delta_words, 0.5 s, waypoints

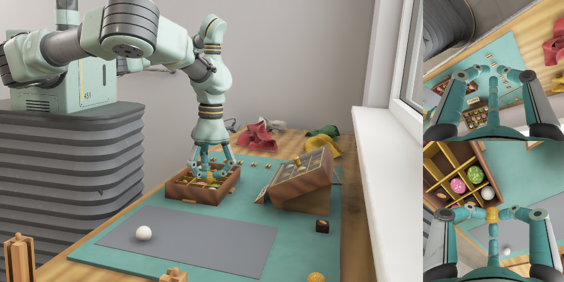R 4 300 918, 0 100 0, 24 0 -97, 23, tips 0 -22 132, 16 9 133, -15 9 133. L 4 154 1382, 0 100 0, 31 0 95, 15, tips 0 15 147, 14 -8 147, -13 -8 147. Base. Camera 384, 1 22 97, 100 -4 0

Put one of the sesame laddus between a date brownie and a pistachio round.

R left 41 away 114 cw 2 close 15t500503498i497498498m503498498 L right 0 open 1t500501500i499501500m501501500 B500500500
